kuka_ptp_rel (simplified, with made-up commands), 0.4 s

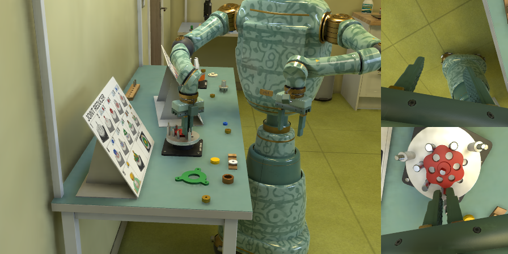R joints 77 14 -81 60 -142 105 -55, 568 -120 906, -2 -5 -100, -92 40 0, 9. L joints 87 48 -92 103 113 -99 76, 468 236 965, 0 0 -100, -17 -99 0, 66. Torso joints 368. Base. Camera 1835 729 1538, -77 -51 -37, -55 83 2

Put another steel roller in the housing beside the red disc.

R: PTP_REL {A1 -0.26, A2 -0.47, A3 -0.37, A4 -0.93, A5 -0.03, A6 -0.25, A7 -0.18}
R: GRIP(0.0)
